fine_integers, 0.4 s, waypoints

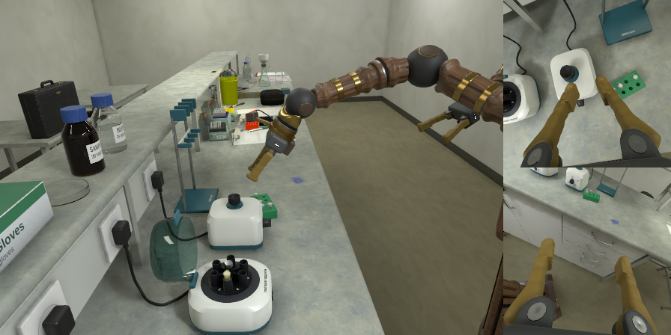R 375 -50 189, 46 74 -49, 85 -52 2, 100. L 603 488 174, 41 39 -83, 68 -73 0, 30. Camera 2 1026 533, 69 -61 -40, -68 -74 -5
37527,-5024,18854,-20562,-11695,-12144,10000,60329,48838,17378,-26154,-10261,-8031,3010

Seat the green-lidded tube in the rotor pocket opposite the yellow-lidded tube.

37523,-5005,18853,-20553,-11697,-12153,10000,68113,42037,14323,-26267,-10511,-7693,3010
